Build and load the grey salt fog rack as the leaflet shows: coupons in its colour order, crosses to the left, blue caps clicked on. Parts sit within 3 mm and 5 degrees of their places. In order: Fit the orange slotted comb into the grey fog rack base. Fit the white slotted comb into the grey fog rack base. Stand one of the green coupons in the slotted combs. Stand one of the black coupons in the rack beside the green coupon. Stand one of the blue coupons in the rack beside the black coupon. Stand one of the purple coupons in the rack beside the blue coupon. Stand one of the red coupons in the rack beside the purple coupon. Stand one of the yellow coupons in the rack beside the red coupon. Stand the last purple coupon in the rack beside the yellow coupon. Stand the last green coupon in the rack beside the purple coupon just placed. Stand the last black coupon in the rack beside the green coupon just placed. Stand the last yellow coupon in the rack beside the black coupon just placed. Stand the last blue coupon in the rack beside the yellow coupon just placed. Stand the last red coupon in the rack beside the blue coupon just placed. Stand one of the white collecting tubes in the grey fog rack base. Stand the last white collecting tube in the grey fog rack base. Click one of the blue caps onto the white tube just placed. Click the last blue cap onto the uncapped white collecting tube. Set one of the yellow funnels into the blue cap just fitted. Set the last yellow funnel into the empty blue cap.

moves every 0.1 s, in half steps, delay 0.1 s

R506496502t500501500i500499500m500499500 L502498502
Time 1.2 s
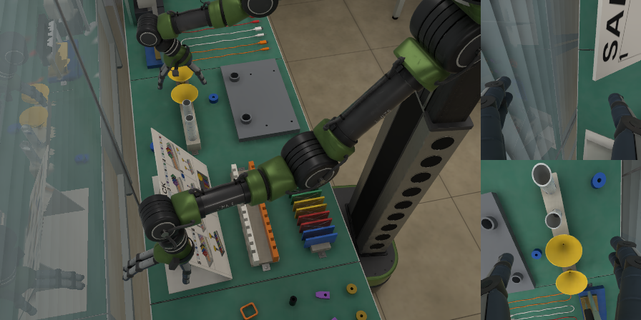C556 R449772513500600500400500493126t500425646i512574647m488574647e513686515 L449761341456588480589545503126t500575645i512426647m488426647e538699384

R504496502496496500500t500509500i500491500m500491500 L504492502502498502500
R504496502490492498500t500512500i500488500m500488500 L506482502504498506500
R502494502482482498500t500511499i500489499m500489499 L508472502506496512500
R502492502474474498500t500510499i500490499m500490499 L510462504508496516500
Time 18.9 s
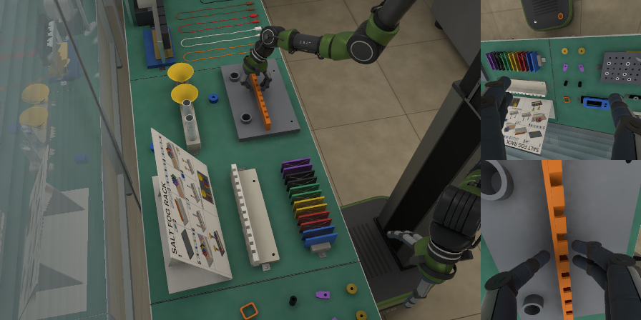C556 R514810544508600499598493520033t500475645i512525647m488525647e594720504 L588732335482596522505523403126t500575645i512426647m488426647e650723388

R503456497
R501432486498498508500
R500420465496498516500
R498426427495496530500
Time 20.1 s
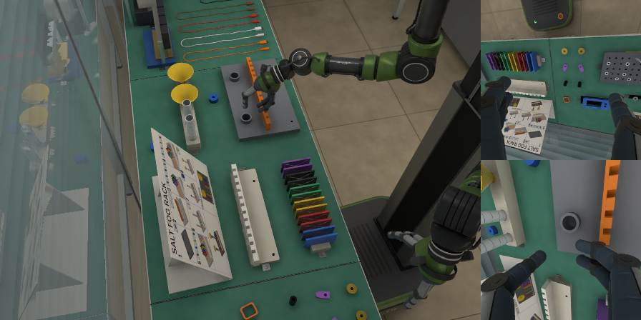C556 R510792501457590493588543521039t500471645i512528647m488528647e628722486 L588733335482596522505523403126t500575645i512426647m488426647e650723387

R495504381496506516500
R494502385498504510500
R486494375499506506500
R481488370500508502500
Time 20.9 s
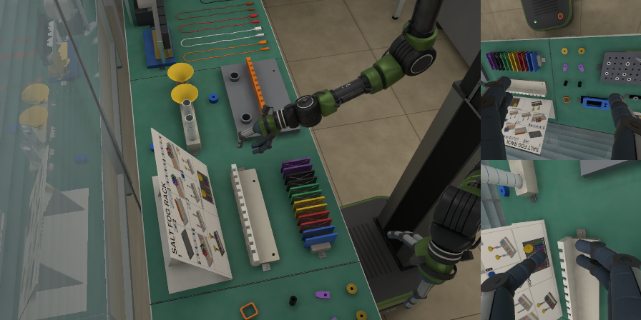C556 R505792458448585496584552514039t500471645i512528647m488528647e623723494 L588732335482596522505523403126t500575645i512426647m488426647e650723388

R493506372505502462500
R488508357508500452500
R485512352507498446500
R486526358505494448500
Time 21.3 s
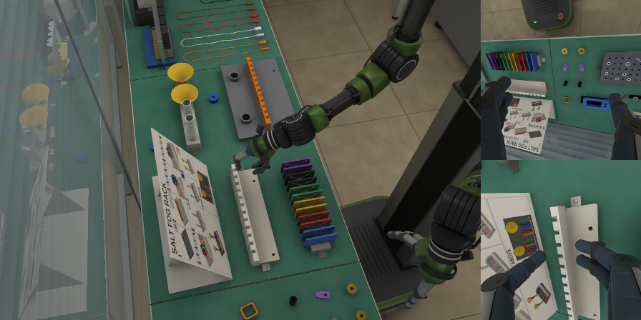C556 R504794437467594500593533514039t500471645i512528647m488528647e608723486 L588732335482596522505523403126t500575645i512426647m488426647e650723388

R486540373501490453500
R491546411499490465500
R496544450496494476500
R500530482
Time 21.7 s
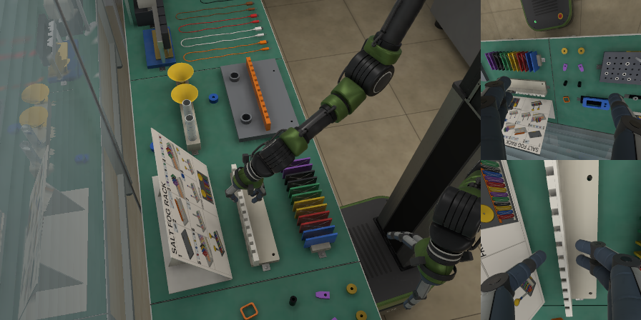C556 R502800415495600502598505519039t500471645i512528647m488528647e586716468 L588733335482596522505523403126t500575645i512426647m488426647e650723388

hold
hold
hold
hold
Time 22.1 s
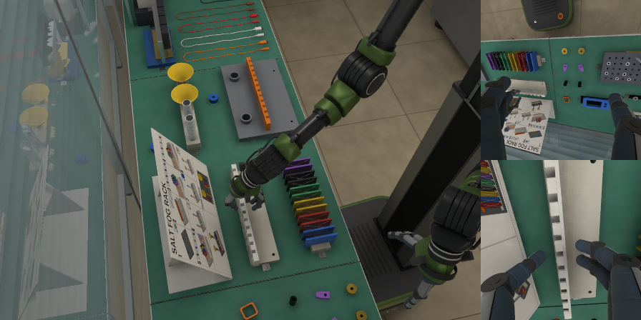C556 R502804412500600500598500520039t500471645i512528647m488528647e582714465 L588732335482596522505523403126t500575645i512426647m488426647e651723388

hold
hold
hold
R501500502
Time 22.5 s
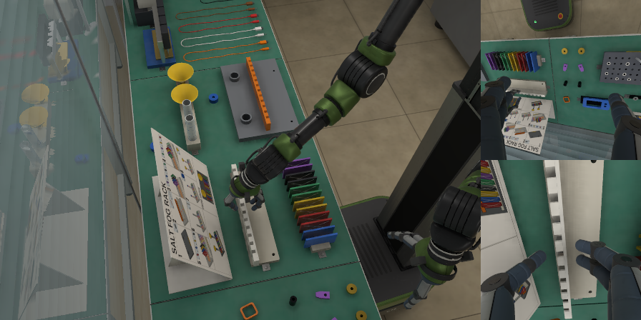C556 R502804412500600500598500520039t500471645i512528647m488528647e582714465 L588733335482596522505523403126t500575645i512426647m488426647e650723388

hold
R500500502
R500498502
hold
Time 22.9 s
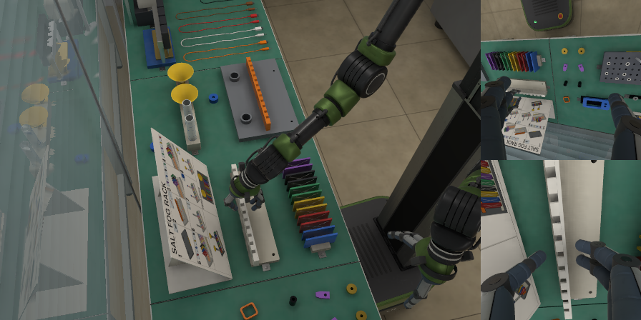C556 R502805412500600500598500520039t500471645i512528647m488528647e582714465 L588732335482596522505523403126t500575645i512426647m488426647e650723388

hold
hold
R503512503500498498500t500505500i500495500m500495500
R503526503
R501534502t500505500i500495500m500495500
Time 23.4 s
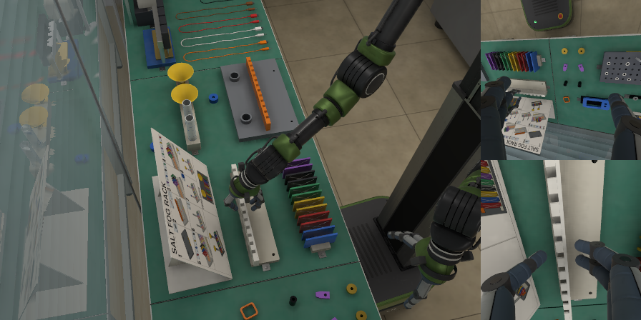C556 R502806412500600500598500521035t500474645i512526647m488526647e581713464 L588733335482596522505523403126t500575645i512426647m488426647e650723388

R501534502t500505500i500495500m500495500
R502524500t500505500i500495500m500495500
R502514500t500505500i500495500m500495500
R504506501t500505500i500495500m500495500
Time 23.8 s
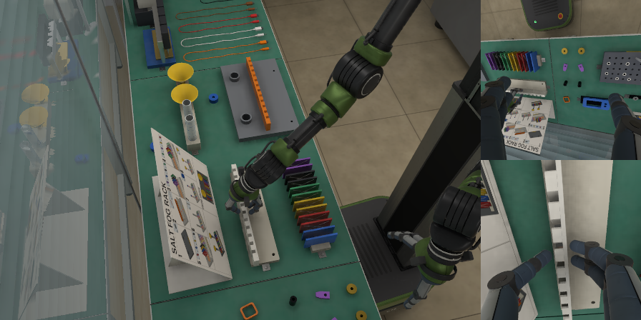C556 R502811412501600500598499521023t500480645i512520647m488520647e578711462 L588733335482596522505523403126t500575645i512426647m488426647e650723388

R501502502t500505500i500495500m500495500
Rt500505500i500495500m500495500
R501500502t500505500i500495500m500494500
Rt500501500i500499500m500499500
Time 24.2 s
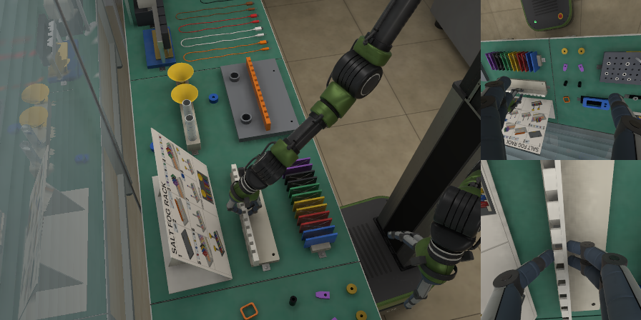C556 R502812412501600500598499521013t500485646i512515647m488515647e577711461 L588732335482596522505523403126t500575645i512426647m488426647e650723388

Rt500512495i500491496m500490496
Rt500523487i500482491m500481491
Rt500531481i500476488m500475487
R501490502t500529482
R501474502t500528483i500475488
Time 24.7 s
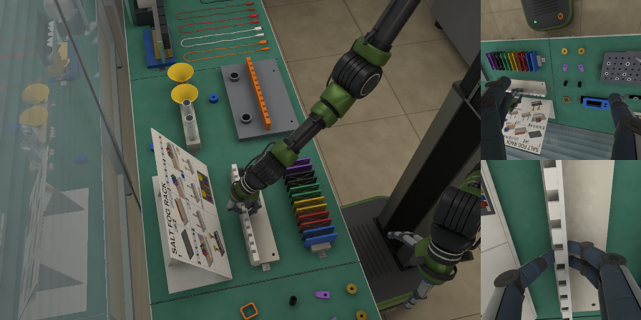C556 R502812412501600500598499521009t500487644i512514646m488514647e577710461 L588733335482596522505523403126t500575645i512426647m488426647e650723388

R501450504499500504500
R500424506500502508500
R505408528502504517500
R511402565501508529500
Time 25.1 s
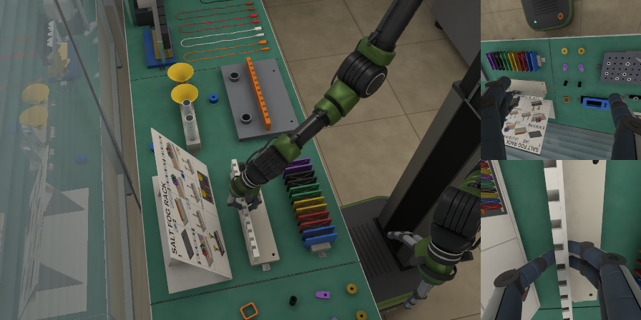C556 R502803413498600500598502520009t500488644i512514646m488514647e582714465 L588733335482596522505523403126t500575645i512426647m488426647e650723388

R517416603498508543500
R520438633496508550500
R520462649495506552500
R518480657494504550500
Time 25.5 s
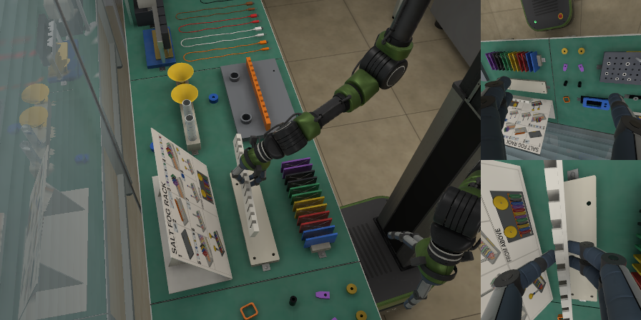C556 R503790431474596500595526515009t500488644i512514646m488514647e601722480 L588733335482596522505523403126t500575645i512426647m488426647e650723388

R516488648495500544500
R515490631497498538500
R510488616496498532500
R518494616498496524500
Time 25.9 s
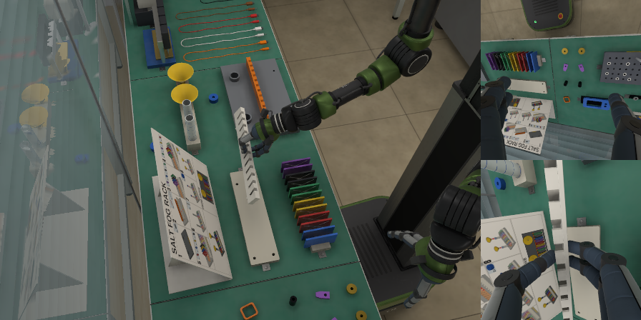C556 R505788456450586497585550514009t500488644i512514646m488514647e621723494 L588732335482596522505523403126t500575645i512426647m488426647e650723388

R531504630499494514500t500527485m500474487
R543508641501494504500
R546504646502494499500
R548500646504494493500
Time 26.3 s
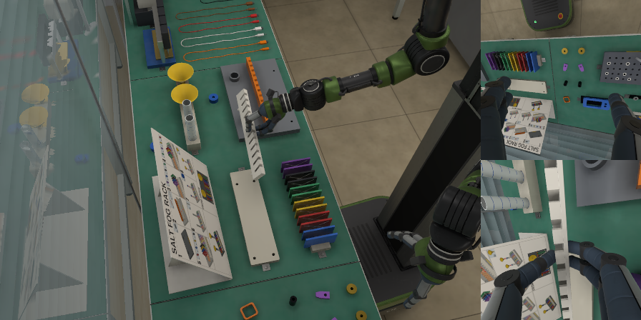C556 R509788478443582494580557516009t500488644i512514646m488514647e634721493 L588732335482596522505523403126t500575645i512426647m488426647e650723388

R550498647504496484500
R556500646506498477500
R559496645506498468500
R563498644506498460500
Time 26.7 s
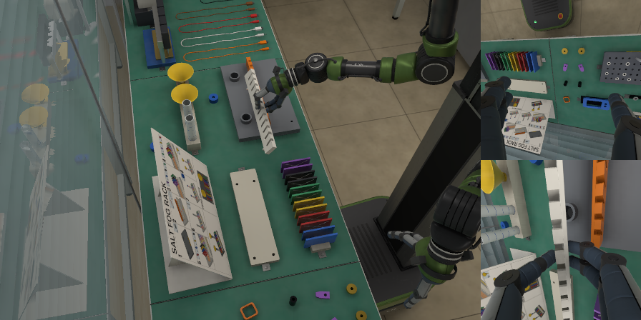C556 R518788503451587494585549519009t500488644i512514646m488514647e638720483 L588732335482596522505523403126t500575645i512426647m488426647e650723388

R567500645507500454500
R567508643508500451500
R565518642509502449500
R559534628508502451500
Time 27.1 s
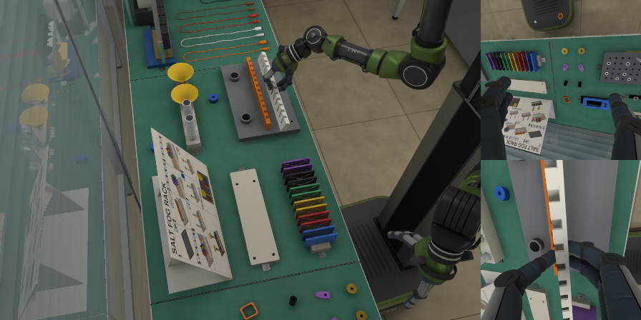C556 R530790527476597497595525521009t500488644i512514646m488514647e628722480 L588732335482596522505523403126t500575645i512426647m488426647e650723388

R546554604506502458500
R530564571504500468500
R513558538
R504540516
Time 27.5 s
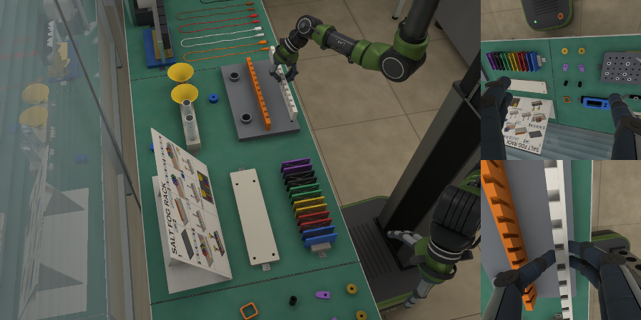C556 R538800545499600499598501521009t500488644i512514646m488514647e616723488 L588732336482596522505523403126t500575645i512426647m488426647e650723388

R501520502
hold
hold
hold
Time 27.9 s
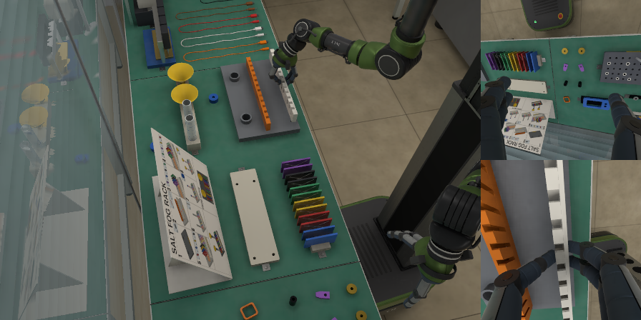C556 R539804546501600500598499521009t500488644i512514646m488514647e614723491 L588732335482596522505523403126t500575645i512426647m488426647e650723388

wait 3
R502496499
hold
Rt500526486i500474487m500474486
hold
hold
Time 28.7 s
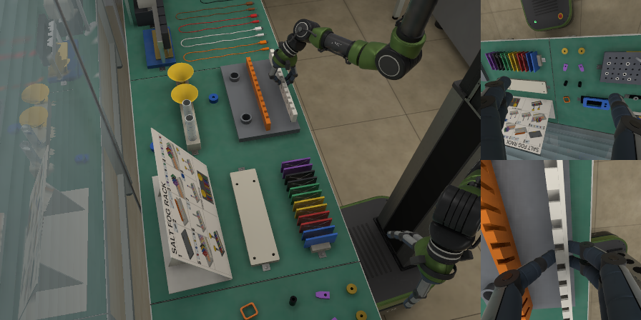C556 R539804545501600500598499521009t500488644i512514646m488514647e614723490 L588732335482596522505523403126t500575645i512426647m488426647e650723388

R500506498502500492500
R499512498504500484500
R498514500
R500512500
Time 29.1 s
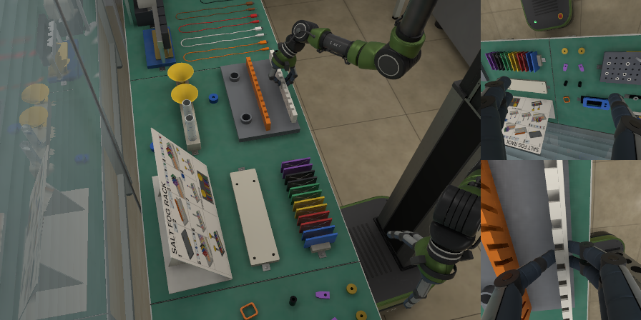C556 R538805545505600501598495521009t500487644i512514646m488514646e613723491 L588732335482596522505523403126t500575645i512426647m488426647e650723388

R502512500
R502514500
R502514499
R502512499
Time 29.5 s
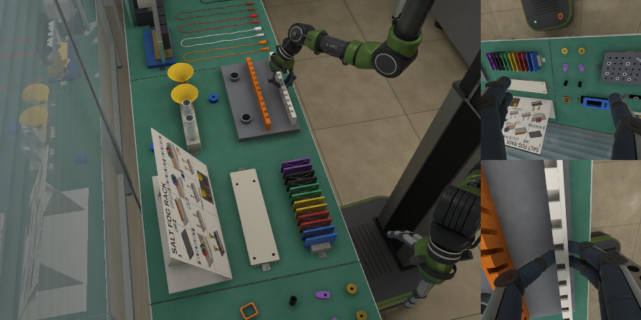C556 R538808545508600502597492521009t500487644i512514646m488514646e612723493 L588732335482596522505523403126t500575645i512426647m488426647e650723388

hold
R502502500
R502498500
hold
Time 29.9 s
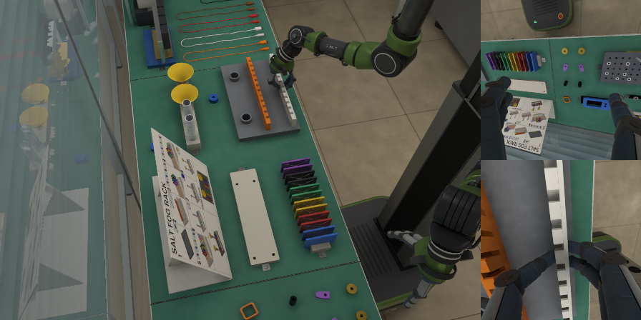C556 R538810545508600502597492521009t500487644i512514646m488514646e611723493 L588732335482596522505523403126t500575645i512426647m488426647e650723388

hold
R502500500t500514494i500486494m500486494
Rt500501500i500499500m500499500
Rt500499500i500501500m500501500
Rt500498500i500502500m500502500
Rt500497500i500503500m500503500
Rt500492500i500508500m500508500
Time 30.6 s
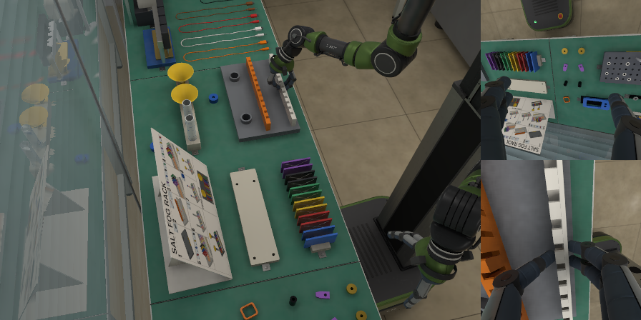C556 R538810545507600502597492521014t500485645i512516647m488516647e611723493 L588732335482596522505523403126t500575645i512426647m488426647e650723388

Rt500486501i500511500m500512500
Rt500489501m500509500
hold
R502494499t500496500i500504500m500504500
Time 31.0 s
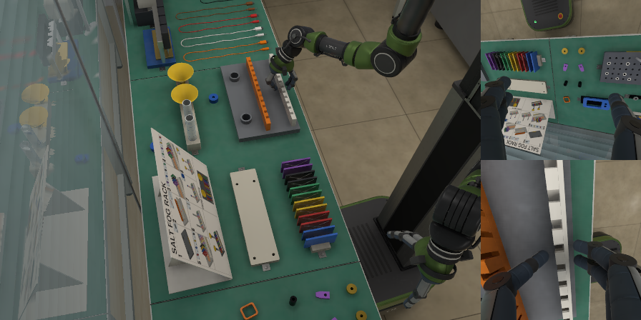C556 R538810545508600502597492521035t500473645i512526647m488526647e611723493 L588732335482596522505523403126t500575645i512426647m488426647e650723388

R502478499t500489500i500511500m500511500
R502458499t500481500i500519500m500519500
R501434494501498502500t500476500i500524500m500524500
R500418482503498505500t500474499i500527499m500526499
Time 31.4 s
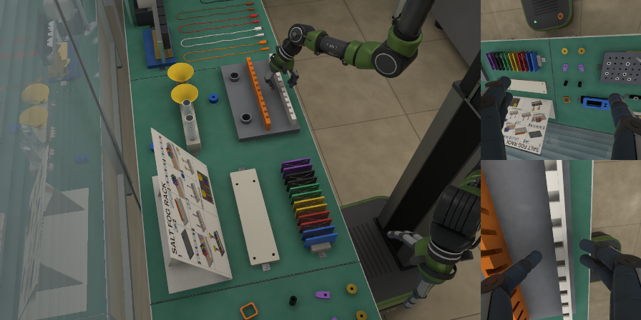C556 R538807545507600502597492521058t500462646i512537647m488537647e612723492 L588732335482596522505523403126t500575645i512426647m488426647e650723388

R495412453504494509500t500478499i500522499m500522499
R491416421503490511500i500514499
R485434393502484515500
R481456378502482517500t500498500
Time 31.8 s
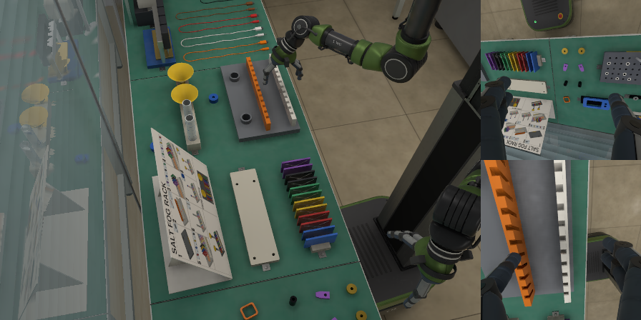C556 R537793539503600505597496524113t500434645i512565647m488564647e619723487 L588732335482596522505523403126t500575645i512426647m488426647e650723388

R477478370502482517500i500501500m500501500
R473490368500482518500
R473498368497480520500
R476504366497478522500
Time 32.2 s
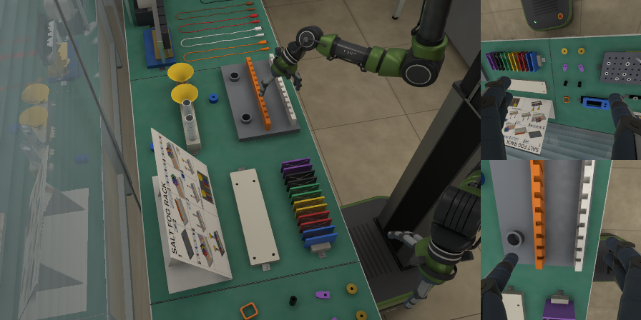C556 R533787517493600506594505534118t500432645i512567646m488567647e630722482 L588733335482596522505523403126t500575645i512426647m488426647e650723388

R482506366496478524500
R491508364495478528500
R502506369489482534500
R510504379486488540500
